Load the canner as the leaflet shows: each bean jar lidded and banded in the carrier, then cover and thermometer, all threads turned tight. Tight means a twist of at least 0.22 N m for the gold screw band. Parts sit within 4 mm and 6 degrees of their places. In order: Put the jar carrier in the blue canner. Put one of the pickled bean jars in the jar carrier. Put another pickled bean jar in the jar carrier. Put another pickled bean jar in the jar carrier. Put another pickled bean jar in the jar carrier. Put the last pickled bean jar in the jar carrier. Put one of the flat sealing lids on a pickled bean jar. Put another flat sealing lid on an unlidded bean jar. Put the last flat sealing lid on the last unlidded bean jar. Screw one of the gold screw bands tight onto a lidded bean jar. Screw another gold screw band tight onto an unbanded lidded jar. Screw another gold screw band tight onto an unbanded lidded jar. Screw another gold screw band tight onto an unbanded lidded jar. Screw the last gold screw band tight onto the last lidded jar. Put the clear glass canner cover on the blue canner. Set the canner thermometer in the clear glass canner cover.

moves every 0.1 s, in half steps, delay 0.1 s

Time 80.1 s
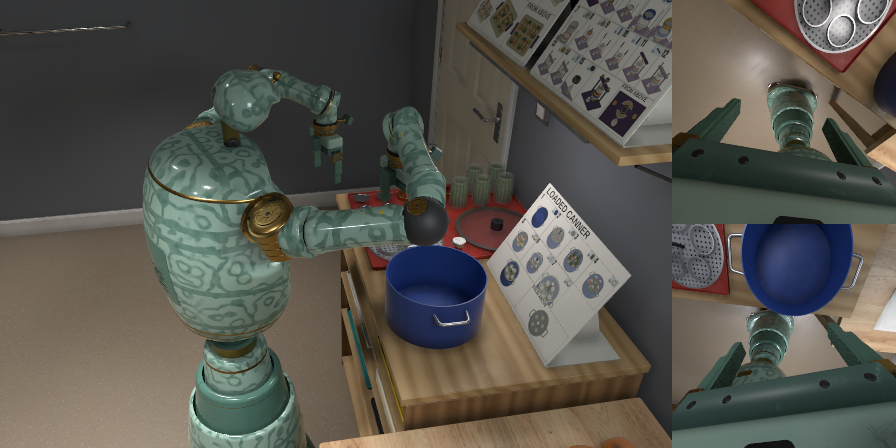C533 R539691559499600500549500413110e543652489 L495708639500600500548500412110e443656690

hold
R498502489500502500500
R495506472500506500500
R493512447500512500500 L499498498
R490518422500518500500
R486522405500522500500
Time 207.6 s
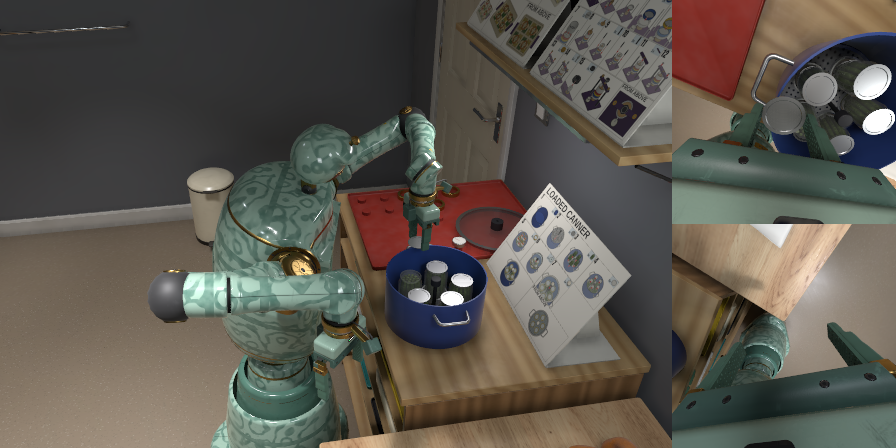C533 R504727462499600500444500417110e432668457 L555732583501600501538501407055e556676658

L469524412498506501500
L481534447
L491536480
L498524497
hold
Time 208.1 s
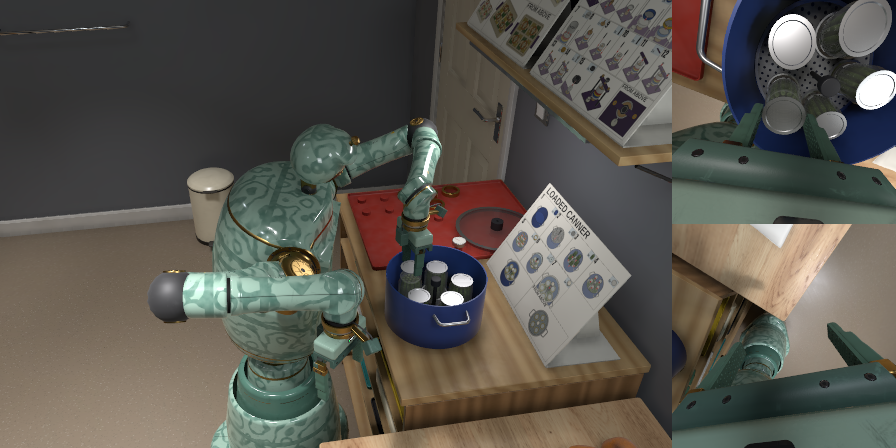C533 R504727462499600500444500417110e432668457 L550739567500600501535501406055e561677639

hold
hold
L498510501e506516501
L498520501e507520500
L500520500
L499516498
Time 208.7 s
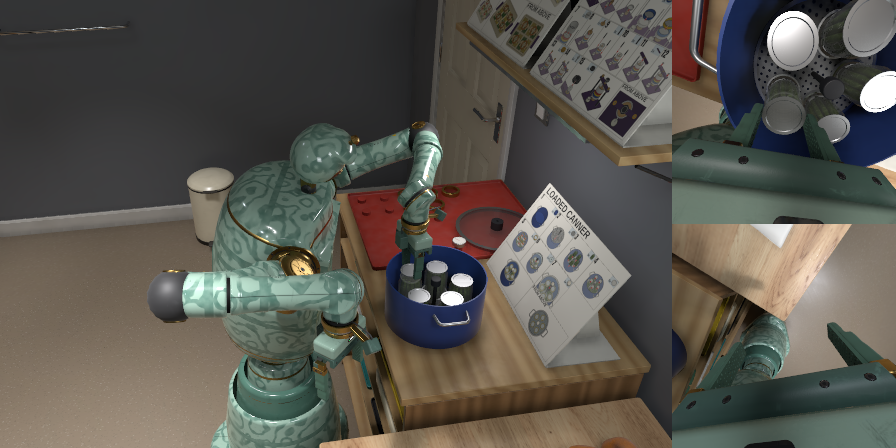C533 R504726462500600500444500417110e432668456 L550742567500600500535500406055e562680639

L497512499
L498510501
L500506500
L500502500500500500510
hold
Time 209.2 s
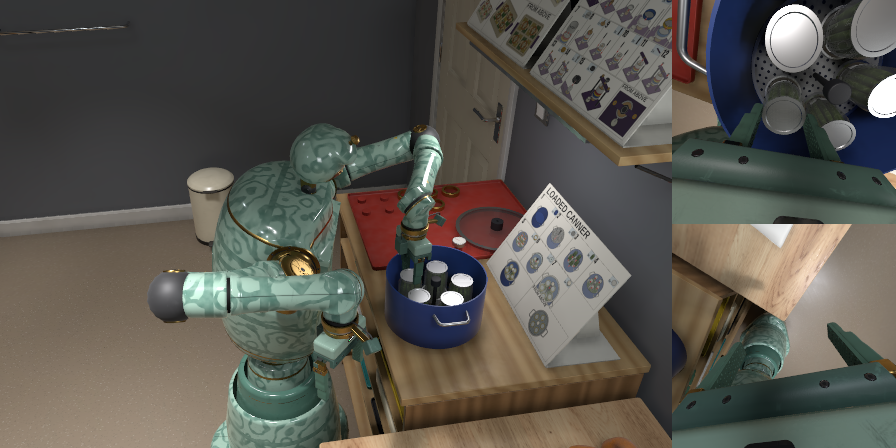C533 R504727462499600500444500417110e432668456 L550745567500600500535500406055e563682638

hold
hold
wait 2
L498478501
L501456504500498500508
L508438526499494498500
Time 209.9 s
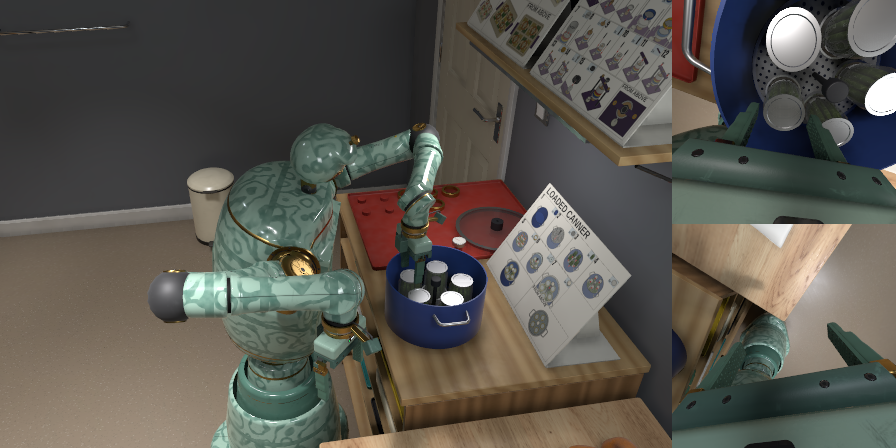C533 R504727462499600500444500417110e432668456 L550742567500600500535500406065e563681638

L516434552499490498500
L525456587500486500500e472488594
L535486612501482502500
L539500621501478502500
L537502622501478502500
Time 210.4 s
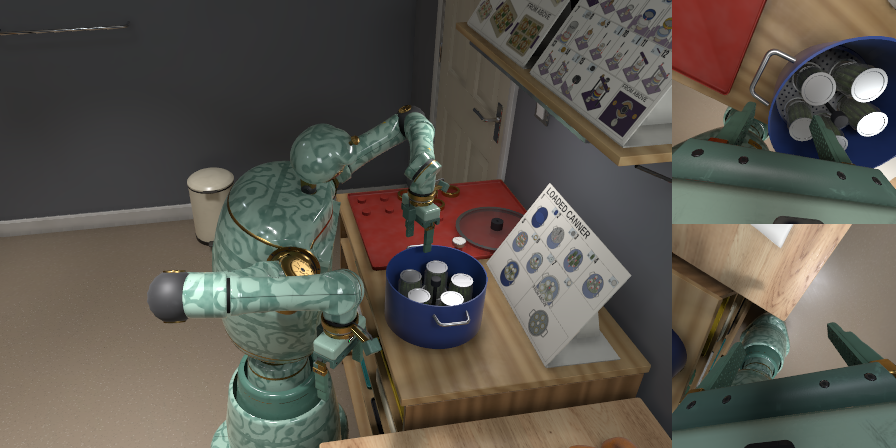C533 R504727462500600500444500417110e432668457 L557732588500600499547499412073e556675658

L537502625503478501500
L539504626503476501500
L539508626502478499500e436542584
L538512624502478499500
L537516622503478501500
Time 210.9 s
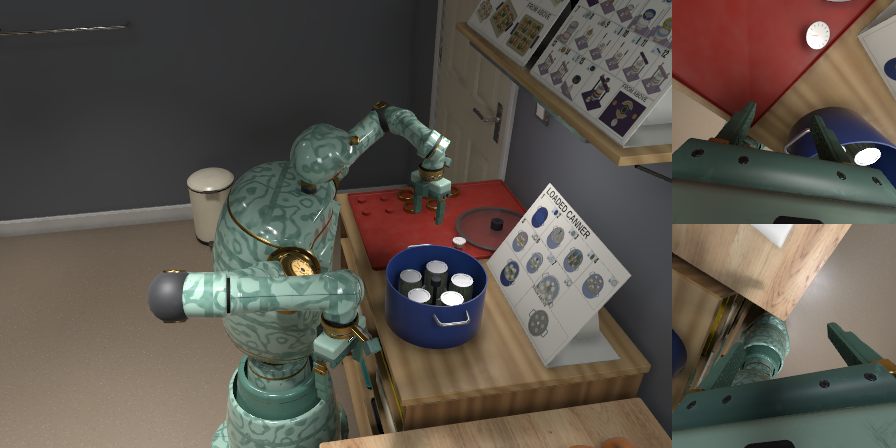C533 R504727462500600500444500417110e432668457 L568733621500600499564499424073e539684686

L537516622503478501500
L538516624503476501500
L537516625503478501500
L537518625503478501500
L538518624502478499500
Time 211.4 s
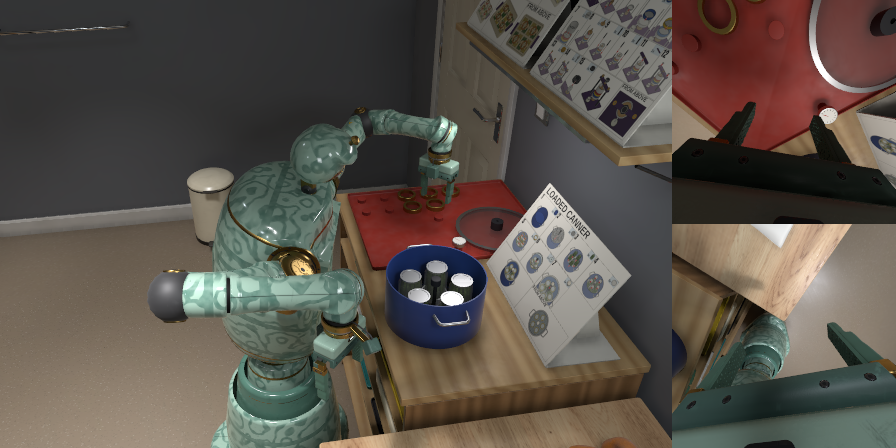C533 R504726462500600500444500417110e432668457 L580737657500600499580500441073e522695700

L538516624502478499500
L537516622503478501500
L537516625503476501500
L537516622503476501500
L537516622502478499500
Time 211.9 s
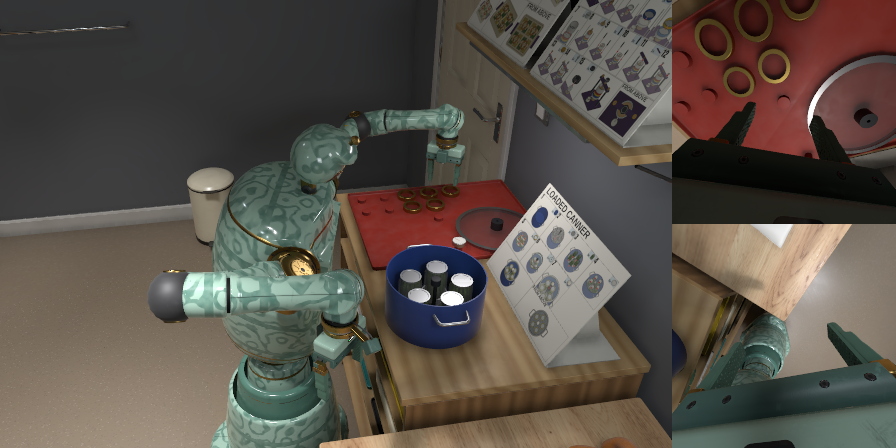C533 R504727462500600500444500417110e432668457 L590741687499600499590500457073e519698702

L537518622503478498500
L534530615504478499500
L530546601504482499500
L521568570503488498500
L513582540503492498500
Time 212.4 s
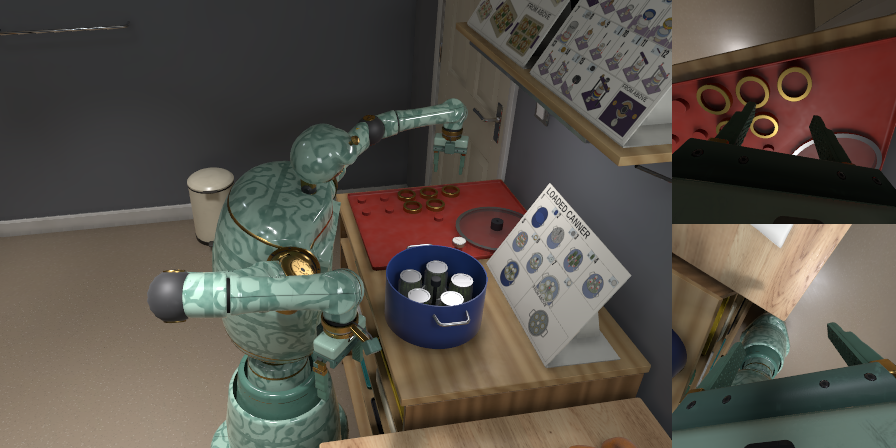C533 R504727462500600500444500417110e432668457 L599750716500600499597500475073e529699697

L503570519
L500550507e500512500
L499526503e500502500
hold
hold
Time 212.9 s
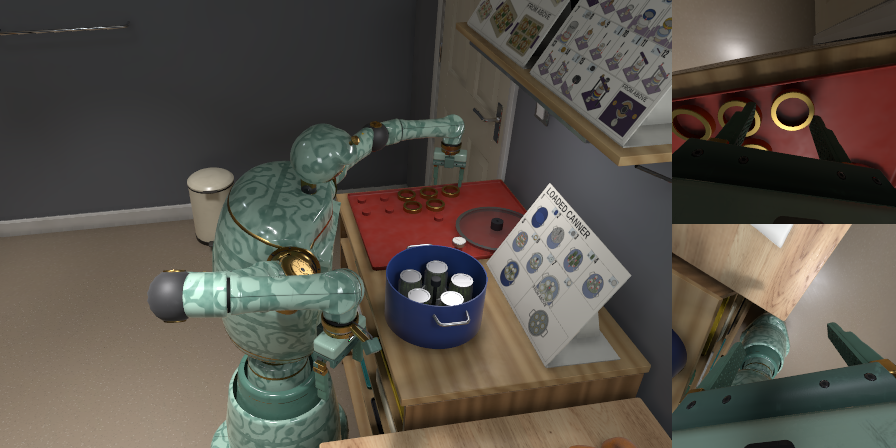C533 R504726462500600500444500417110e432668457 L601763719500600499597500477073e532704695

hold
L505502497
L511502495
L514500493
L513498494
L508498497
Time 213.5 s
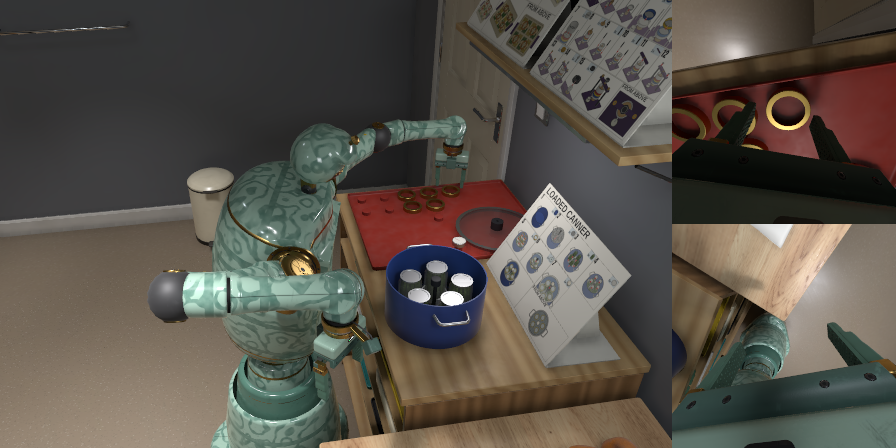C533 R504727462499600500444500417110e432668457 L603764718500600500597500477073e534704693

hold
L500500500
hold
L500502500
L500512500
L498524501501500502500
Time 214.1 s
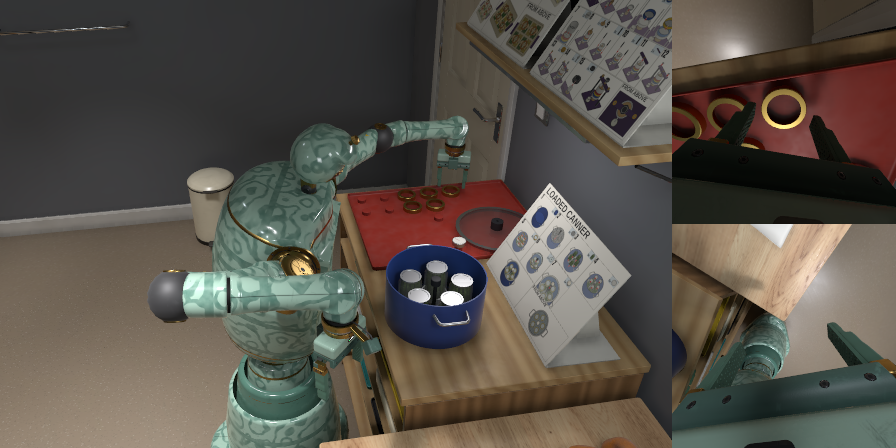C533 R504726462500600500444500417110e432668457 L604764718500600500597500477073e536705692

L498530501
L500526500
L500516500
hold
hold
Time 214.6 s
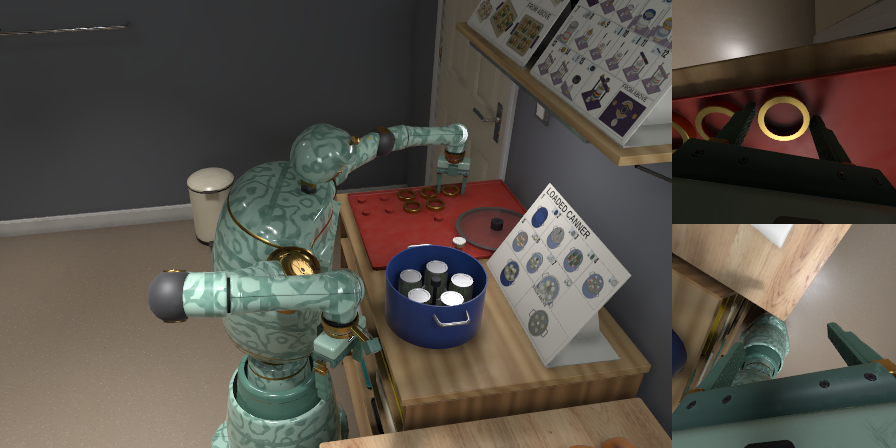C533 R504726462499600500444500417110e432668457 L604771718500600500597500477073e537707691

L500498500500500500460
L498498501500500500460
L499500498500500500460
L499500498500500500490
L500498500500500500490
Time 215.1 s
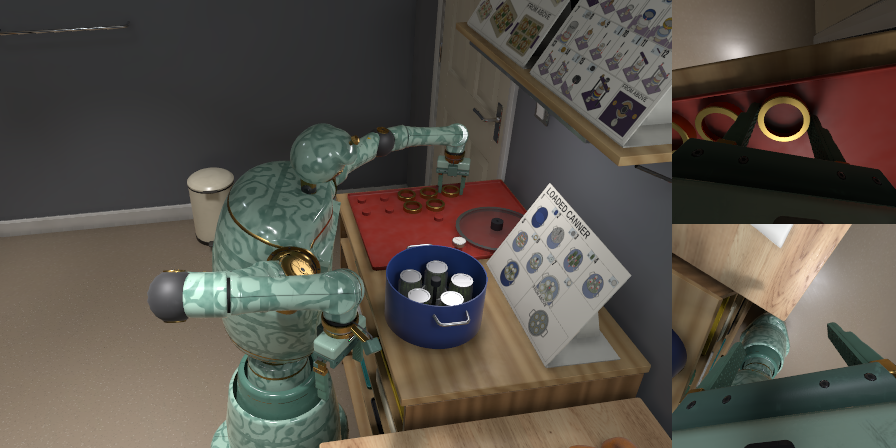C533 R504726462499600500444500417110e432668457 L604771718500600500597500477063e537707692

L498498501500500500490
hold
hold
L500500500
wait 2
L500480500
L499458498
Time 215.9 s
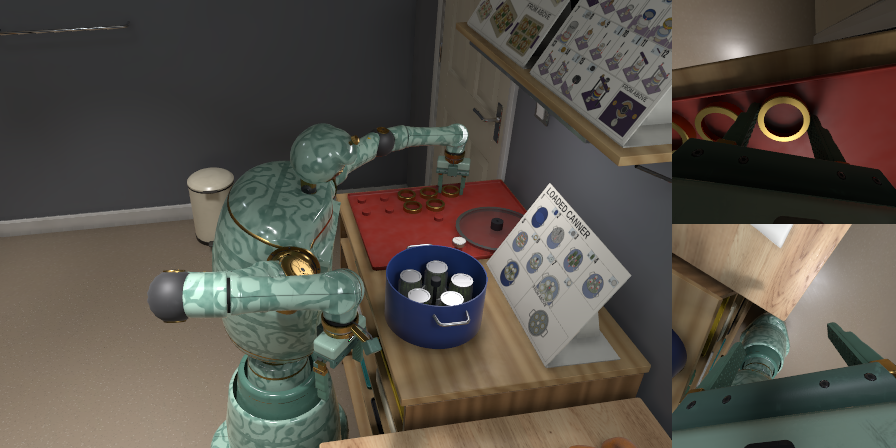C533 R504727462499600500444500417110e432668457 L604771718500600500597500477063e537707691

L497432492
L497416481500502500500
L491424448500508500500
L485442414498514501500
L481460394498516501500
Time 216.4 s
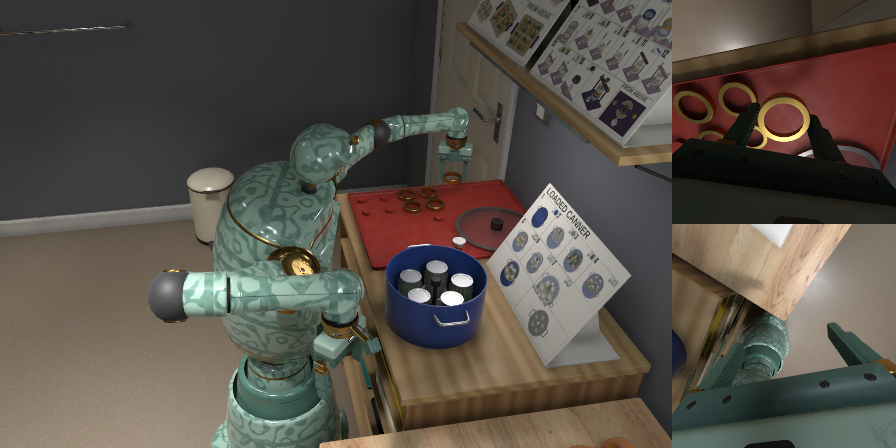C533 R504726462499600500444500417110e432668457 L603753712500600501597500474063e532700695

L481472383498518501500e477484513
L481478380498518501500
L481480380497518502500
L480480381497518502500
L481478380498518501500
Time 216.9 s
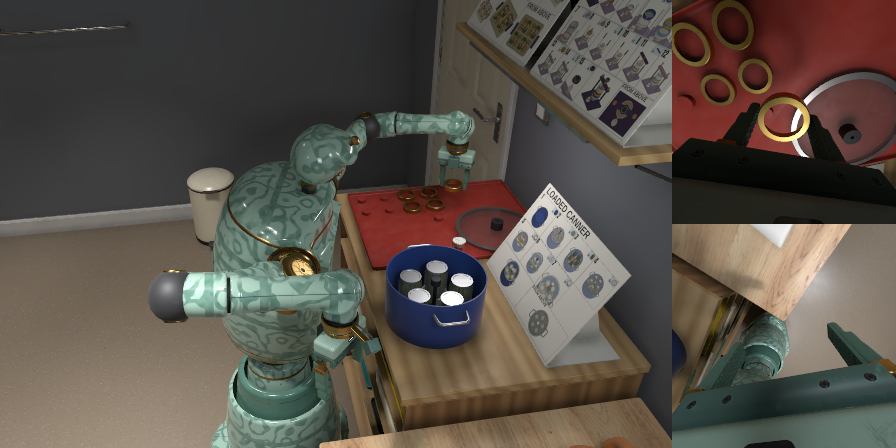C533 R504727462499600500444500417110e432668457 L597745682501600501591500459063e526697698

L481478380498516501500
L481478380498518501500
L480478381498518501500
L480478378498518501500
L480478378498518501500
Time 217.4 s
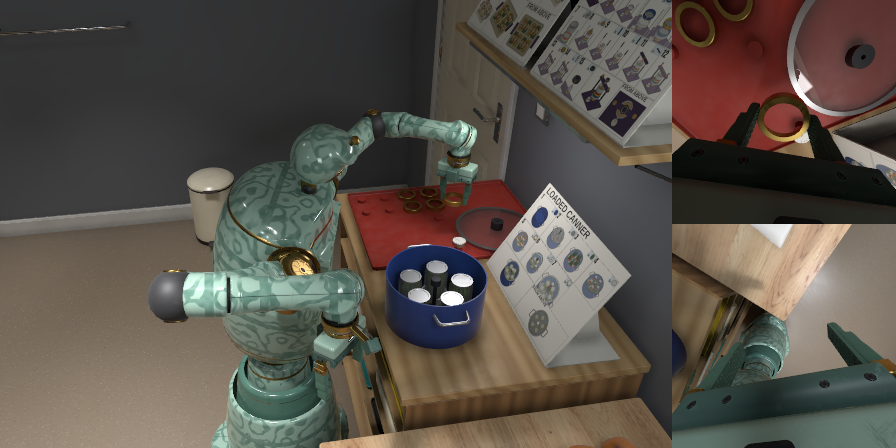C533 R504726462499600500444500417110e432668457 L592739650501600501583500445063e533692693

L479476376498518501500
L480478378498518501500
L480480378497518499500
L480482381497518499500
L480486381498518501500
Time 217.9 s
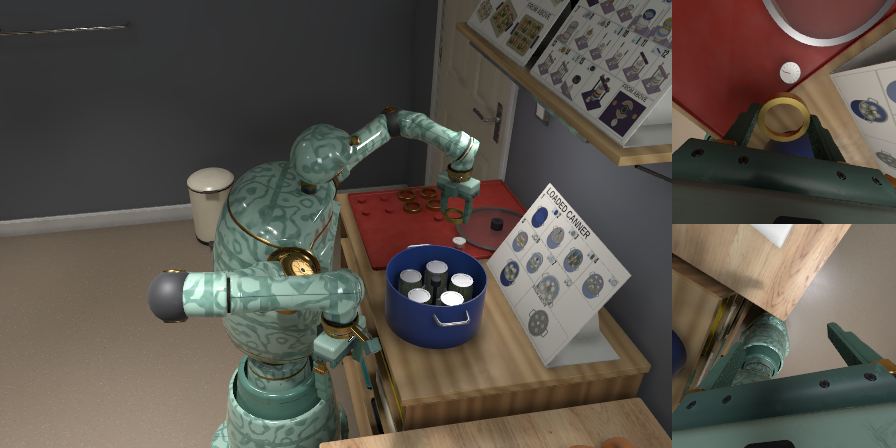C533 R504727462499600500444500417110e432668457 L586734617500600501573500431063e547684678

L480492381498516501500
L480496381497516499500
L480498381497518499500
L481500383498518501500
L481500383498516501500
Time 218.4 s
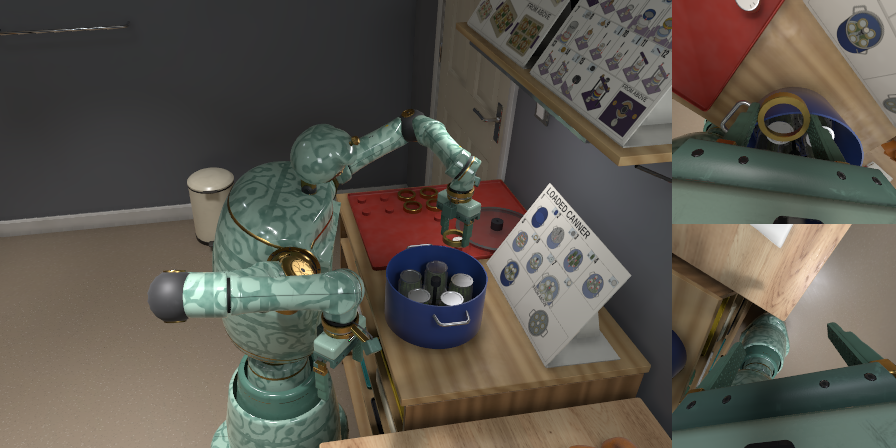C533 R504727462499600500444500417110e432668457 L580732585500600501561501420063e558678654

L480500381497516499500
L479498384499518498500e512508393
L480502385499518498500
L484520402497514499500
L487536424497510499500
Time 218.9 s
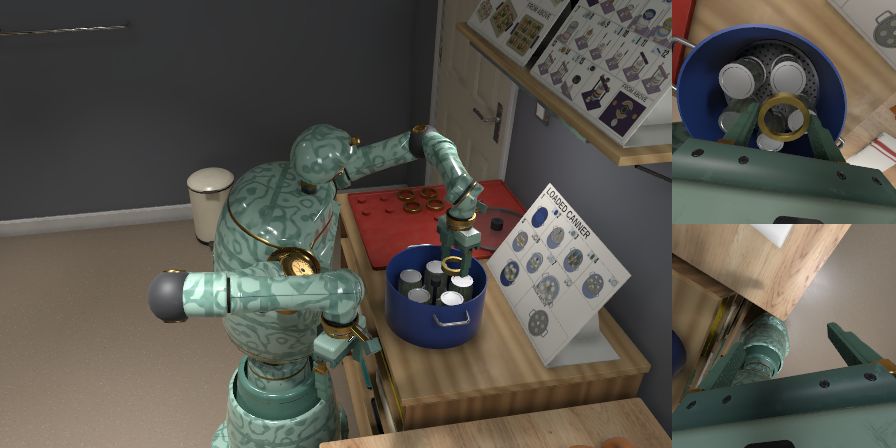C533 R504727462499600500444500417110e432668457 L575732554500600501547501412063e562677625

L492542460497506499500
L497540488
L500524500
L500508500
hold
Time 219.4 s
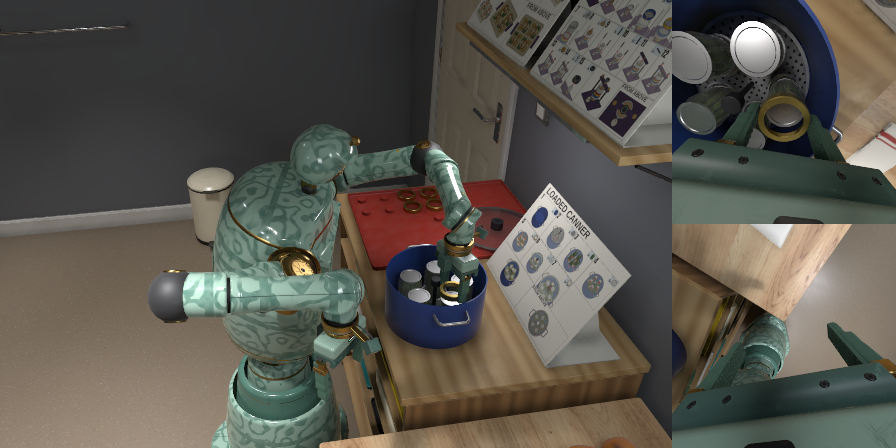C533 R504727462499600500444500417110e432668457 L573741544500600500543500410063e563684616

hold
hold
L500502500
L501506497
L501508497
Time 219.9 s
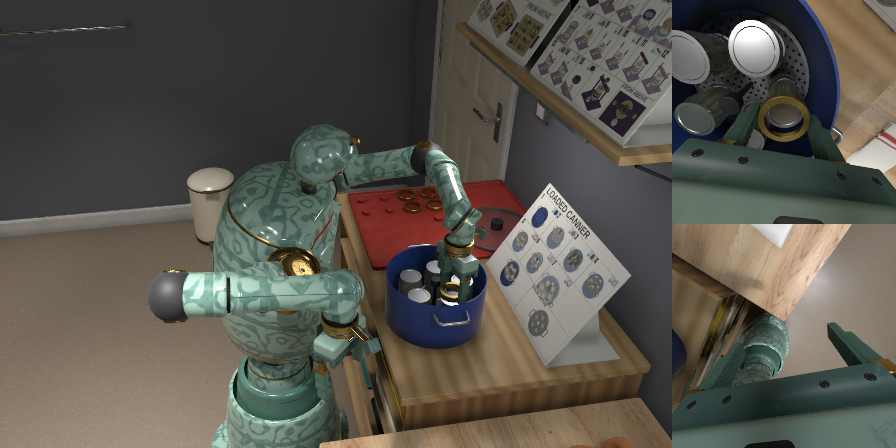C533 R504727462500600500444500417110e432668457 L573742544500600500543500410063e563684616

L500508500
L498508501
L498508501
L498510501
L500510500
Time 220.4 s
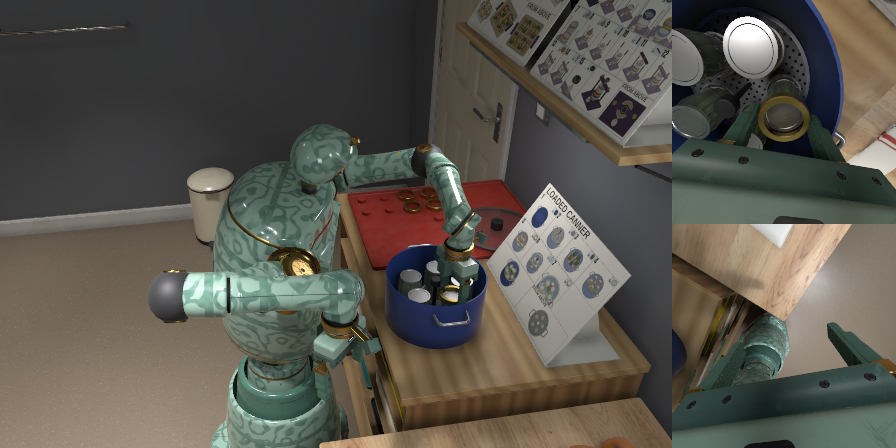C533 R504727462499600500444500417110e432668457 L573744543500600500543500410063e563685616

L500508500
L498508501
L498508501
L498498501
L500498500
hold
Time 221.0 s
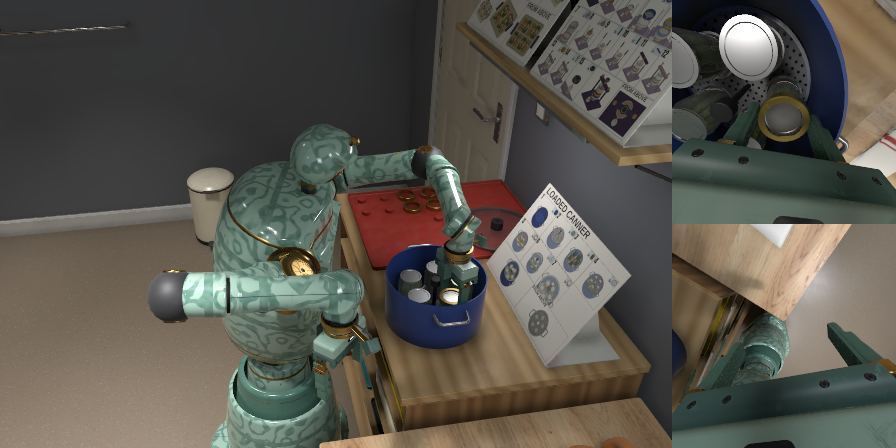C533 R504727462500600500444500417110e432668457 L573746543500600500542500409063e564687616

hold
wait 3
L497502499
L497506499
L500512500500512500500
L500512500500526500500
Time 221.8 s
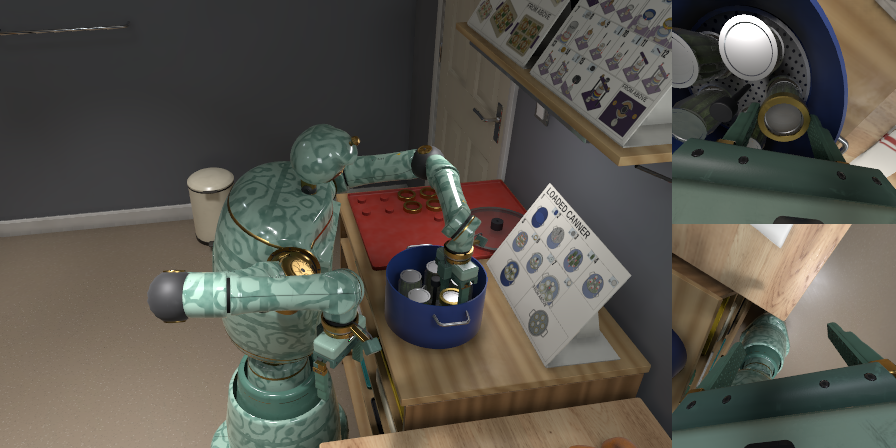C533 R504726462500600500444500417110e432668457 L573746543500600500543500410063e564687615

L498512501500554500500
L498512501500584500500
L498510501500598500500
L498510501500600500500
L499510503500602500500
